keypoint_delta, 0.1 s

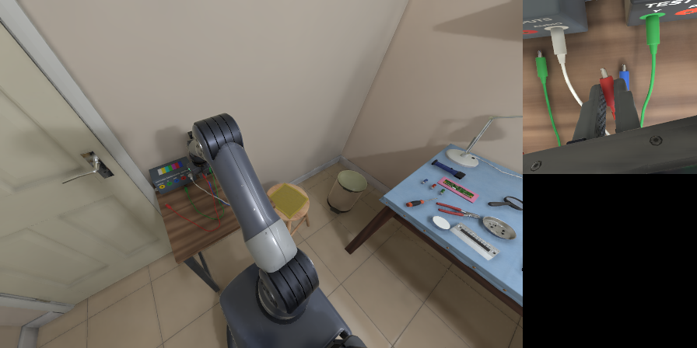R -297 657 600, -18 97 19, 72 0 69, 12. Base. Camera 743, 0 73 68, 100 0 0

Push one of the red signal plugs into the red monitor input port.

R532500534513501515499501496 B500500500
